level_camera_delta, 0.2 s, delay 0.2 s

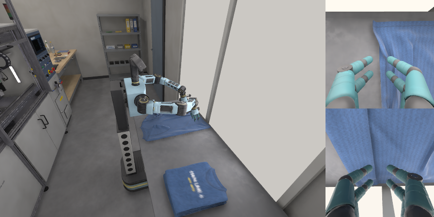R 336 919 1193, 24 97 7, -27 0 96, 29, tips 19 -23 131, 19 23 131, -19 23 131, -19 -23 131. L 255 920 1423, 22 97 7, 27 0 -96, 30, tips 19 23 131, 19 -23 131, -19 -23 131, -19 23 131. Base. Camera 1810, 0 56 83, 100 -1 0

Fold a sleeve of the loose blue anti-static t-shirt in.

R451508509496500517501t500500500i500500500m500500500r500500500 L470509474495500516501t500500500i500500500m500500500r500500500
